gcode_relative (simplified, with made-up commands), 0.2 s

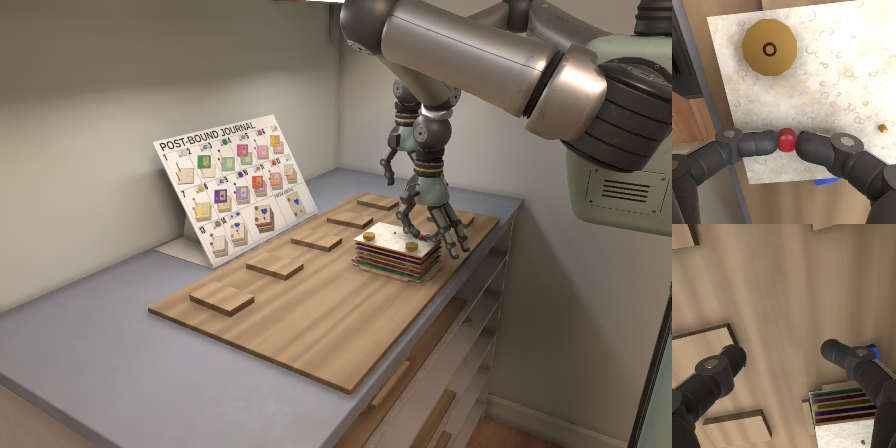R 537 -216 992, 0 0 -100, -99 13 0, 52, tips 0 -36 145, 23 103 129, 0 34 147, -23 103 129. L 402 -18 937, 1 0 -100, 98 -20 1, 10, tips 0 16 129, 23 -91 138, 0 -11 130, -23 -91 138. Base. Camera 49 948 1373, 47 -80 -37, -86 -51 1

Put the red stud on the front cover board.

T1 G91 G1 X-9.5 Y9.6 Z-6.8 A0.1 B0.1 C2.0 S52.1
T2 G91 G1 X0.4 Y-0.2 Z0.8 A-0.1 B0.3 C0.2 S11.7
T2 M100 (thumb) 0.0 2.9 0.9
T2 M100 (index) 0.0 1.0 1.9
T2 M100 (middle) 0.0 -3.5 1.1
